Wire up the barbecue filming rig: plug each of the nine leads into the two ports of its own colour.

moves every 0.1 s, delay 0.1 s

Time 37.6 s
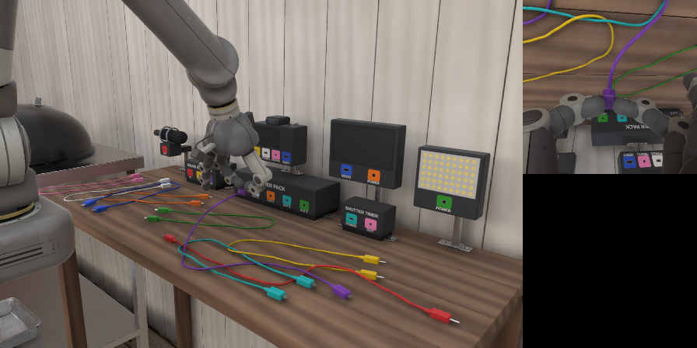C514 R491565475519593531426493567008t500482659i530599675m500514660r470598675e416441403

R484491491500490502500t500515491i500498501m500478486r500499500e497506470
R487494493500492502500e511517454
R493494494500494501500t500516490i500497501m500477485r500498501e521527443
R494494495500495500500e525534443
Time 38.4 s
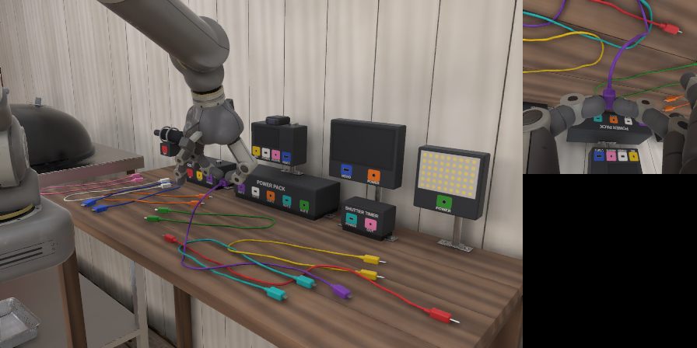C514 R481558469511593535413492548008t500483659i530595676m500514660r470596676e424460366

R493495496500495500500t500513491i500498501m500481488r500498501e508520481
R493495495500495500500m500481489e508521482
R493495495500495500500t500510494i500498501m500485492r500497501e507520485
R493496495499495500500t500509494m500487493e507520486
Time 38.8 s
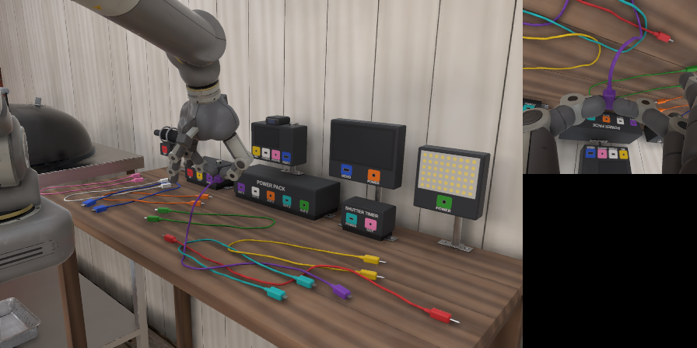C514 R478555467509593536409492542008t500483659i530594677m500514660r470594676e427469356

R489493494499492500500t500510494m500485492r500499500e509526482
R481488490500485501500t500512492i500501499m500483490r500502500e511539476
R475485486500481501500t500513491m500481488e510544475
R471488489500478500500t500515490m500478486e514542482
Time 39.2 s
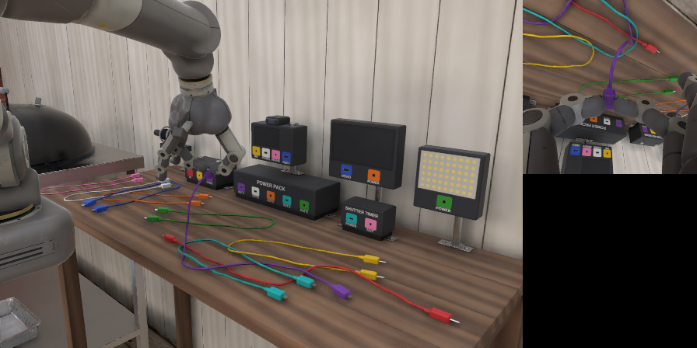C514 R473552463503593537404492528008t500483659i530593677m500514660r470593677e431482348

R463500504499473500500t500516490m500477485e528537496
R458514519499469501500r500500499e538525512
R458523529499469501500e542513524
R459526532499471501500
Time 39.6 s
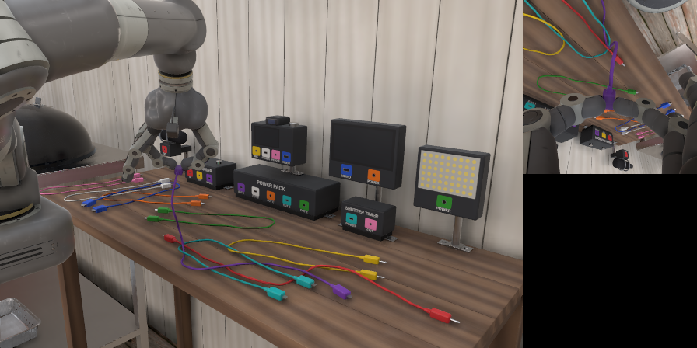C514 R457552464489593535401493488008t500483659i530594676m500514660r470594677e441498345

R460527533500472500500
R461527533501473500500
R462527533500475501500
R462527533500478501500e539505556
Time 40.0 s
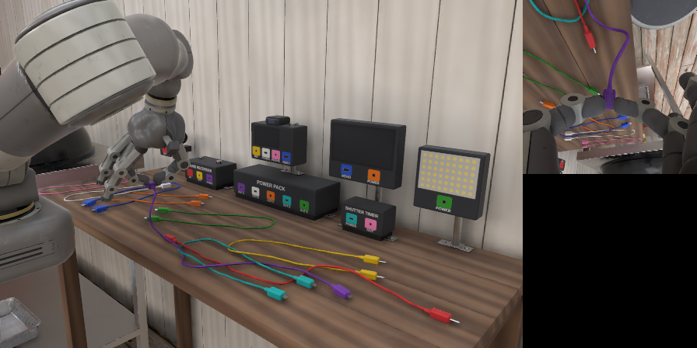C514 R439564479476593526415493447008t500483659i530594676m500514660r470595676e461500362

R462528533501483500500e534508557
R463531531501488500500
R466535529501494500500
R472537524501498500500
